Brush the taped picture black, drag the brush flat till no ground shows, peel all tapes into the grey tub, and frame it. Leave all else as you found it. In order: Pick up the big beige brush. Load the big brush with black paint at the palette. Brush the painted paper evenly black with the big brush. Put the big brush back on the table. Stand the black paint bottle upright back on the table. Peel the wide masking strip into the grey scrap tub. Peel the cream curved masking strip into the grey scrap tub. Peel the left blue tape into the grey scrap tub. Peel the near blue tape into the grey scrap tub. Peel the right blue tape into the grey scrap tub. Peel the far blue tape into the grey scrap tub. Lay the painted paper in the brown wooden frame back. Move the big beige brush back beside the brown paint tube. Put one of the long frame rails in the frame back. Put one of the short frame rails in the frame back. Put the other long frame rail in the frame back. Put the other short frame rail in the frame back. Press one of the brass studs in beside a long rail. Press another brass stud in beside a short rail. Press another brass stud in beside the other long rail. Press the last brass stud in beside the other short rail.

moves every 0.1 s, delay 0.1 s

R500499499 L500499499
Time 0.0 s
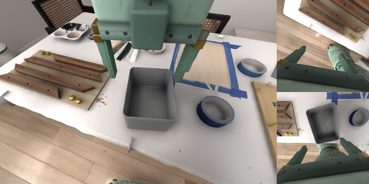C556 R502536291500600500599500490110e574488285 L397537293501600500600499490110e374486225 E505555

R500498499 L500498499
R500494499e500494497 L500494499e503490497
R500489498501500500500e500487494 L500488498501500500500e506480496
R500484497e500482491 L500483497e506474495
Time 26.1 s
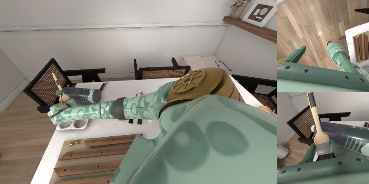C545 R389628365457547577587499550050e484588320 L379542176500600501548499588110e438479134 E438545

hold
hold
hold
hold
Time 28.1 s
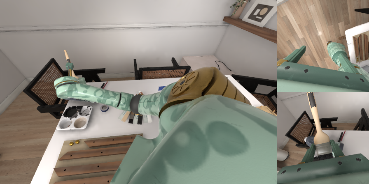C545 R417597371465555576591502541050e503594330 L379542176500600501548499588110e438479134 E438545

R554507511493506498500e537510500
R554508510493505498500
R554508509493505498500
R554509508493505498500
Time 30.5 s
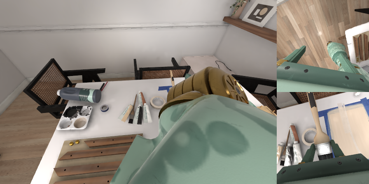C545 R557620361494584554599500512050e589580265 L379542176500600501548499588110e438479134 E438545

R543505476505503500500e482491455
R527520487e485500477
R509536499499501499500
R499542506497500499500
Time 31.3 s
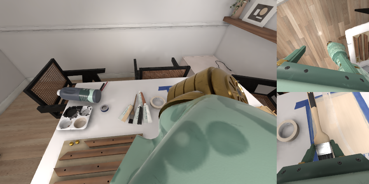C545 R574639355496582557600499509050e579585252 L379542176500600501548499588110e438479134 E438545

R498499514
R497499523
R497500532
R497500536
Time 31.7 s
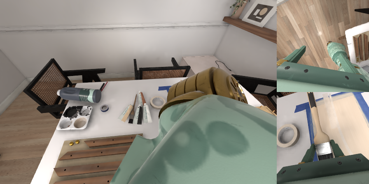C545 R573639363496582557600499509050e580588260 L379542176500600501548499588110e438479135 E438545

R496499537
R496499537
R496499536
R497499536
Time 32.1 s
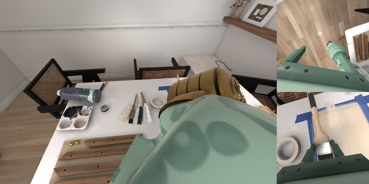C545 R572639379496582557600499509050e582591276 L379542176500600501548499588110e438479134 E438545

R497499536
R496499536
R496499536
R496499536
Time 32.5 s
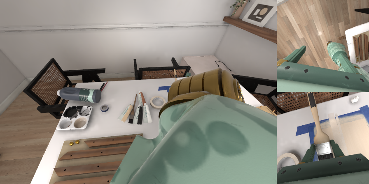C545 R570639395496582556600498509050e582592292 L379542176500600501548499588110e438479134 E438545

R496499536
R496499536
R497499534
R498499520
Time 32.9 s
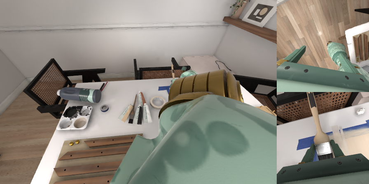C545 R568639411496582556600498509050e578590309 L379542176500600501548499588110e438479134 E438545

hold
R500499500
hold
hold
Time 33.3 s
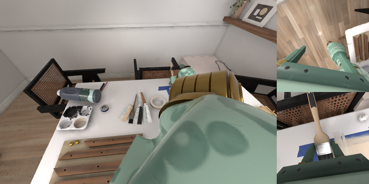C545 R568639417497582557600498508050e577589314 L379542176500600501548499588110e438479134 E438545

R499500515
R497500531
R496500537
R496500534
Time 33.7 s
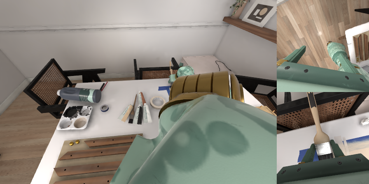C545 R567639424496582557600498509050e574587321 L379542176500600501548499588110e438479135 E438545

R498499521
hold
R500499500
hold
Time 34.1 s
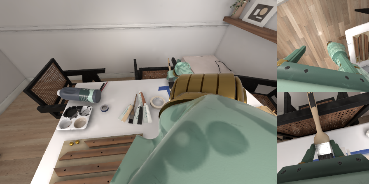C546 R566639433497582557600498509050e569584330 L379542176500600501548499588110e438479134 E438545

hold
hold
hold
R500500499
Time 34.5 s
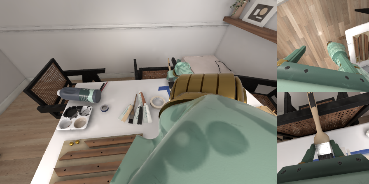C546 R566639433497582557600498509050e569584330 L379542176500600501548499588110e438479134 E438545

hold
hold
hold
R500485497501500500500
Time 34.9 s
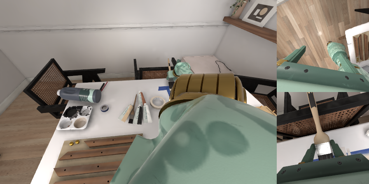C546 R566639433497582557600498509050e569584330 L379542176500600501548499588110e438479134 E438545

R500471495502500501500
R501466494503500501500
R501468495503500500500
R500481497
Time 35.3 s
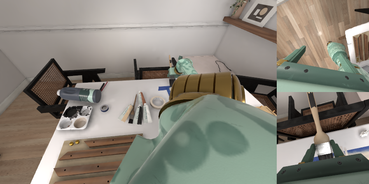C545 R566629431496581559600499508050e573583327 L379542176500600501548499588110e438479134 E438545

R500494499
hold
hold
R479497490501498501500
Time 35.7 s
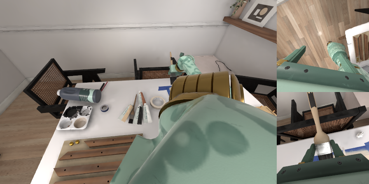C546 R566624430496580560600498508050e575583325 L379542176500600501548499588110e438479134 E438545

R458495481502497501500
R452493478502497501500
R451493477501497502500
R451494477501497502500
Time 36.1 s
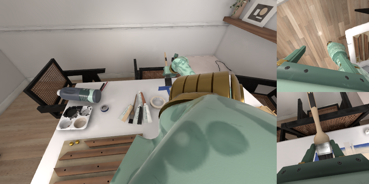C545 R552623424494578562599499511050e574587321 L379542176500600501548499588110e438479134 E438545

R451494478502497501500
R451493478502496501500
R451492477502496501500
R452493477502496501500
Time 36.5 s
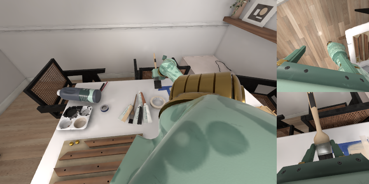C546 R530620414490577563599500516050e570592317 L379542176500600501548499588110e438479134 E438545

R452493477502496501500
R452493478502497500500
R452494478502497500500
R452494478502496501500
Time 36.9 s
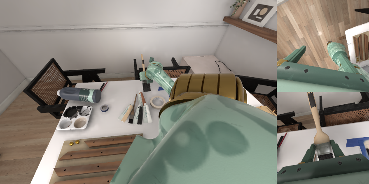C545 R509617404486574565598500521050e563597317 L379542176500600501548499588110e438479134 E438545

R451494478502496501500
R451494479502496500500
R452494479502496500500
R452495479503496501500
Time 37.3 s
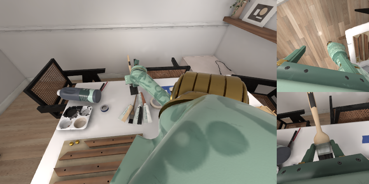C545 R487614394482572567597500526050e550602318 L379542176500600501548499588110e438479134 E438545

R451496479503496501500
R451496480503496501500
R451496481503496501500
R450497481504496501500
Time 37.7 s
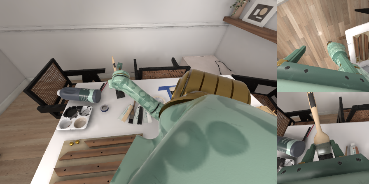C545 R463612384477568569595499532050e531606316 L379542176500600501548499588110e438479134 E438545

R450498482504496502500e469500500
R450499483504496502500e470498501
R450499483504496502500e469497500
R449500483504496502500e468495499
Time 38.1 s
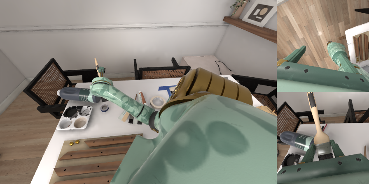C545 R443612377473564572593499536050e520606316 L379542176500600501548499588110e438479134 E438545

R449501484504496502500e469493499
R449502485505495502500
R449503486505495503500
R450504488505496503500
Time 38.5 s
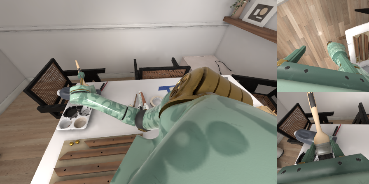C545 R420612370467558574591498542050e505603316 L379542176500600501548499588110e438479134 E438545

R449505488505496503500
R448506488505495504500
R452508490505496504500
R472513495503497502500e480486500
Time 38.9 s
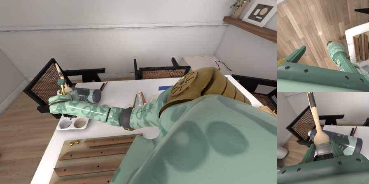C545 R396614365460550577588499547050e490596314 L379542176500600501548499588110e438479134 E438545

R492518498e495495502
R501520500e501501501
R502519501
R501518500
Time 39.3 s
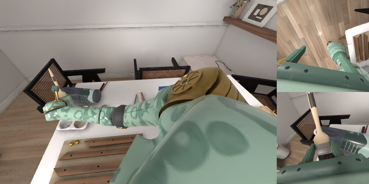C546 R389621364457547577587499550050e484592314 L379542176500600501548499588110e438479134 E438545

R501516499
R502509500
R501503500
hold
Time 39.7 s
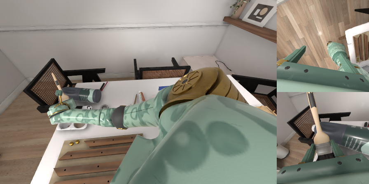C545 R389627364457547577587499550050e484592313 L379542176500600501548499588110e438479134 E438545

hold
hold
hold
hold
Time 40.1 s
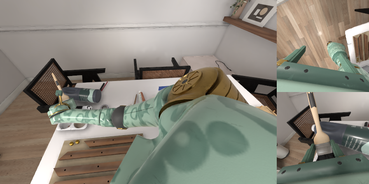C545 R389628364457547577587499550050e484592313 L379542176500600501548499588110e438479134 E438545

hold
hold
hold
R500487500
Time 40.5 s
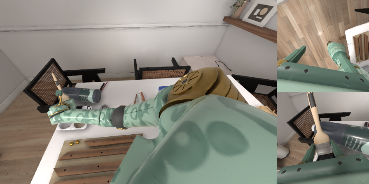C545 R389628364457547577587499550050e484592313 L379542176500600501548499588110e438479134 E438545

R500475500
R501472500
R504473501
R522479506498501500500
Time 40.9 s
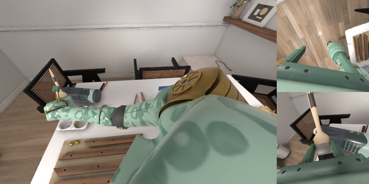C545 R389619364457547577587499550050e485593314 L379542176500600501548499588110e438479134 E438545

R542486511497502499500e534517510
R552490513497502499500e541518511
R553491513496502499500e540515508
R553492513496502498500e539513506
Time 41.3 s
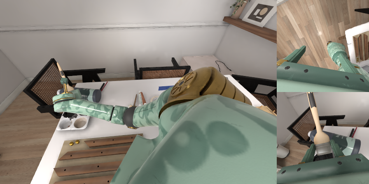C546 R404612367458551575588500548050e497599317 L379542176500600501548499588110e438479134 E438545

R552493513496503498500e537510504
R553494513496503499500
R553494513496503499500
R554494512496503498500
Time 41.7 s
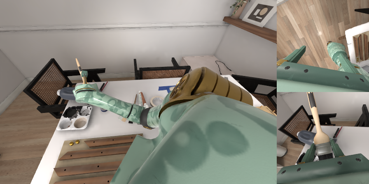C545 R427609373462557573589502546050e514604319 L379542176500600501548499588110e438479134 E438545

R554495511496504498500e537503501
R554496510496504499500
R554497509496504499500
R555498508496504498500
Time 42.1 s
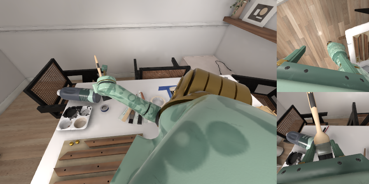C546 R451607377466562571591502542050e531605319 L379542176500600501548499588110e438479134 E438545

R555498508496504498500
R555499507496504499500e540494493
R555500505496504499500e541492491
R556501504497505498500e540491487
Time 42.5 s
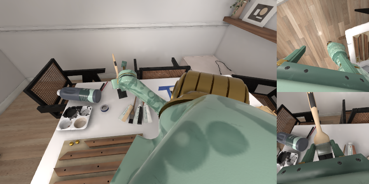C546 R478606381471567568593503536050e553603314 L379542176500600501548499588110e438479134 E438545

R556502502497505498500
R555503500496505499500
R556503499496505499500
R556504497497505498500
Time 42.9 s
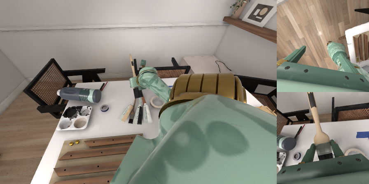C545 R499607381476571566595503531050e566600308 L379542176500600501548499588110e438479134 E438545

R555505495497505498500
R554505493497505499500
R554506491497505499500
R554507489498504498500
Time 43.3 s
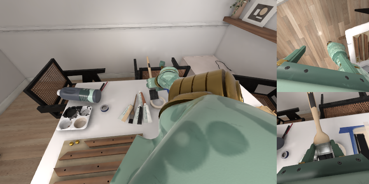C546 R523609379482575564597503524050e579594294 L379542176500600501548499588110e438479134 E438545

R553508487498504498500
R551508484498505499500
R550509482498504499500
R550509480498504498500
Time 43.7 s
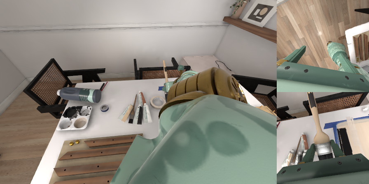C545 R549612372488578562598502517050e589583272 L379542176500600501548499588110e438479134 E438545

R549510478499504498500
R548510477499504499500e492493460
R546510475499504499500e485499464
R545511472499504498500e488493466
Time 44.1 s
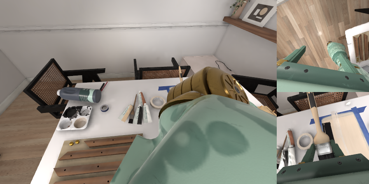C545 R568616363492579561599500513050e588579259 L379542176500600501548499588110e438479134 E438545

R542514473499503498500e491490472
R525526486499502499500
R508539499498501499500
R499541506497500499500
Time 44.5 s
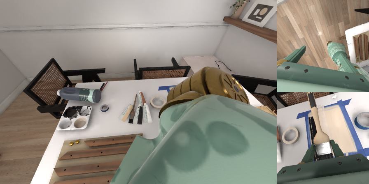C545 R585624353496580560600498508050e583577248 L379542176500600501548499588110e438479135 E438545

R498535507497500500500
R498520509498500500500
R499505511
R499500512
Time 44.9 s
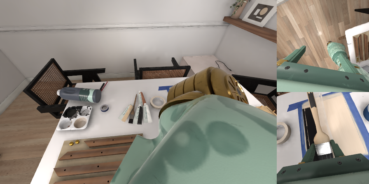C545 R585638356497582557600498509050e581584253 L379542176500600501548499588110e438479134 E438545

R498500514
R497500523e502509521
R497499532e503511531
R496499536
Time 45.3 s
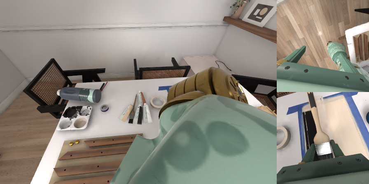C545 R584639364497582557600498509050e582586261 L379542176500600501548499588110e438479135 E438545

R496499537e508502536
R497499537
R496499536
R496499536
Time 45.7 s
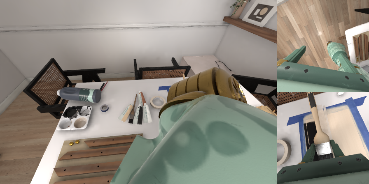C545 R582639380497583556600498509050e585588277 L379542176500600501548499588110e438479134 E438545

R496499536
R497499536
R496499536
R496499536
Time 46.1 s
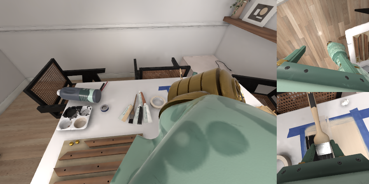C545 R581639396497583556600498509050e585589293 L379542176500600501548499588110e438479134 E438545

R497499536
R496499536
R496499533
R498499520
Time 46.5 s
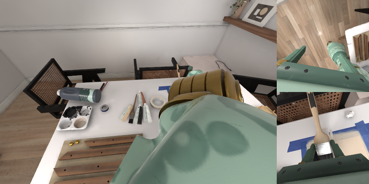C545 R579639413497583556600498509050e581587309 L379542176500600501548499588110e438479134 E438545

hold
hold
hold
R501500500500500501500
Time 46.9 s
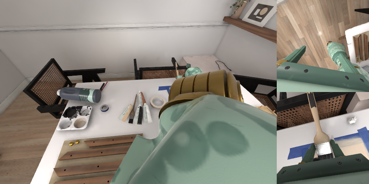C545 R579638418497582557600498509050e580586315 L379542176500600501548499588110e438479134 E438545

R500500503
R498500515
R496501529
R496500537
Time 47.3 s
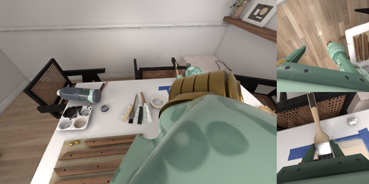C545 R578639421496582556600498509050e578585318 L379542176500600501548499588110e438479135 E438545

R497499535
R498498520
hold
R500499500
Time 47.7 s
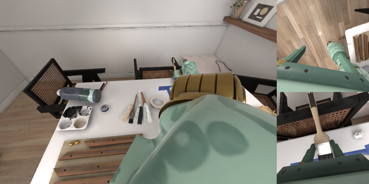C546 R577639434497583556600498509050e571580332 L379542176500600501548499588110e438479134 E438545

hold
hold
hold
hold
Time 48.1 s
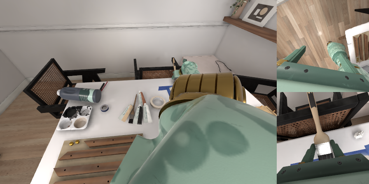C546 R577639434497583556600498509050e571580332 L379542176500600501548499588110e438479134 E438545

R501485498502500500500
R501471495503500500500
R501467493503500501500
R501469494502500501500
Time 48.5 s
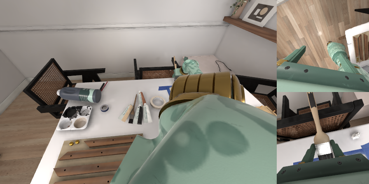C546 R577632433497581558600498508050e575580329 L379542176500600501548499588110e438479134 E438545

R500481497501500500500
R500494499
hold
hold
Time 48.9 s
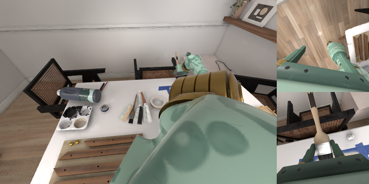C546 R577624431497580560600498508050e578579326 L379542176500600501548499588110e438479134 E438545

R479497491501498500500e498510491
R458495482501497500500
R451494479502496500500
R450495478502496500500
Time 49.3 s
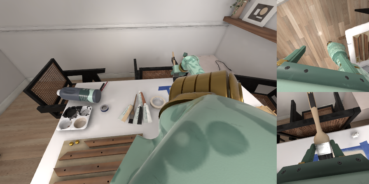C546 R568623428496579561599498510050e578583322 L379542176500600501548499588110e438479134 E438545

R451495478501496501500
R451495479501496501500
R451495478501496501500
R451495478502496501500
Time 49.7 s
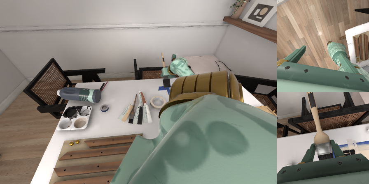C546 R547621418492578563599498516050e576588316 L379542176500600501548499588110e438479134 E438545

R451495478502496501500
R451495478502496501500
R451495478502496501500
R452496478502496501500
